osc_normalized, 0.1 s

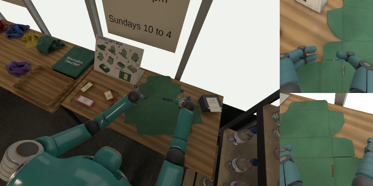R 736 -162 51, 60 33 -73, 47 -88 -2, 126, tips 0 -95 133, 12 102 130, -12 102 130. L 610 90 53, 49 14 -86, 40 -91 8, 46, tips 0 32 130, 12 -31 130, -12 -31 130. Base. Camera 135 -144 904, 51 23 -83, 44 -90 2

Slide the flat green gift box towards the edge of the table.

[0.004, -0.003, -0.053, 0.006, -0.005, 0.006, -1.00, 0.000, 0.000, 0.000, 0.000, 0.000, 0.000, 0.000, 0.000, 0.000, 0.004, -0.002, -0.055, 0.001, -0.010, -0.011, 0.27, 0.000, 0.000, 0.000, 0.000, 0.000, 0.000, 0.000, 0.000, 0.000, 0.000, 0.000, 0.000]
